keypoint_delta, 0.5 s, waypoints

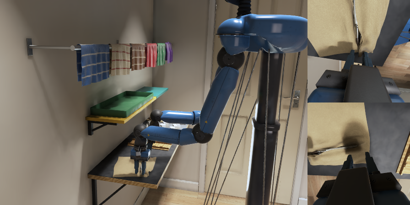R -22 641 1542, -21 98 5, 1 -5 100, 40. L -61 677 1340, -1 100 0, 96 1 -27, 27. Base. Camera 1468, 0 22 98, 100 -2 0

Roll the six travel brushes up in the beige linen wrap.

R500500500 L500514501500501500500501500 B500500500
